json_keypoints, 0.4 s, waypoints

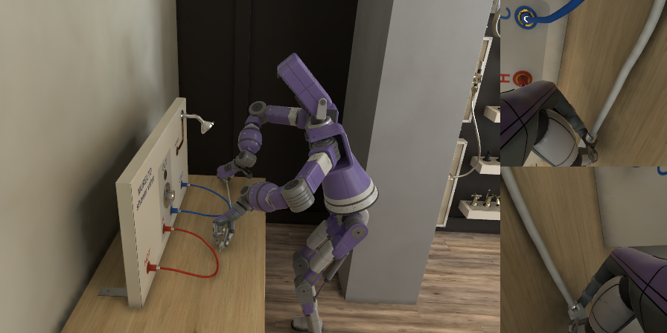R 498 -188 884, 10 -65 -75, 96 26 -10, 9, tips 15 26 125, 16 57 126, 6 43 74, -10 40 66. L 455 375 884, 1 66 -75, -99 12 10, 5, tips 16 -32 124, 16 -60 125, 6 -44 70, -10 -40 61. Base. Camera 322 1800 1875, 2 -91 -42, -100 -4 3
{"right": {"points": [485.7, -110.2, 974.5, 483.6, -192.2, 885.8, 511.5, -184.8, 883.0], "thumb": [15.3, 26.0, 124.7], "index": [16.0, 56.5, 125.8], "middle": [6.1, 43.5, 74.1], "ring": [-9.8, 40.5, 66.1]}, "left": {"points": [454.2, 295.9, 974.1, 442.7, 376.3, 884.9, 467.3, 373.3, 882.5], "thumb": [15.9, -31.7, 123.9], "index": [16.0, -59.6, 125.2], "middle": [6.0, -43.6, 69.7], "ring": [-10.1, -40.5, 61.4]}, "base": [0.0, 0.0, 0.000]}

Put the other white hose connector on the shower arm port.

{"right": {"points": [485.5, -110.1, 976.7, 487.8, -191.1, 887.7, 507.0, -186.0, 885.7], "thumb": [20.0, 65.5, 107.9], "index": [23.3, 22.3, 106.6], "middle": [6.1, 43.5, 68.9], "ring": [-9.8, 40.5, 60.8]}, "left": {"points": [454.0, 296.0, 976.8, 444.9, 376.1, 887.3, 464.7, 373.7, 885.4], "thumb": [16.9, -48.7, 117.9], "index": [19.0, -43.6, 119.2], "middle": [6.0, -43.6, 64.9], "ring": [-10.1, -41.7, 56.6]}}
